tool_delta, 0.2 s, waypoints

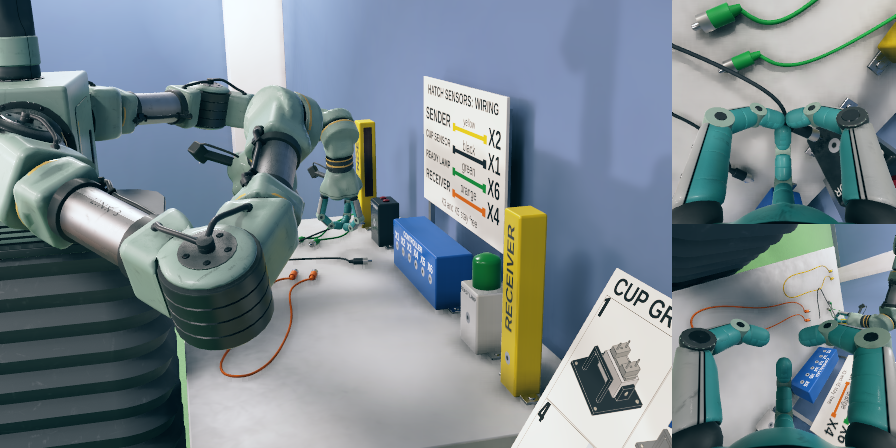R -135 282 1089, -29 63 72, 65 -43 63, 34, tips 0 -25 133, 22 12 133, -22 12 133. L 0 487 1685, 3 98 21, 29 -21 93, 4, tips 0 11 133, 8 -4 132, -9 -6 133. Base. Camera 530, -1 27 96, 100 3 0

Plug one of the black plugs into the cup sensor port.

R500500500500500500501t500499500i499500500m501500500 L498502499502502501499t500499499i500500500m501502499
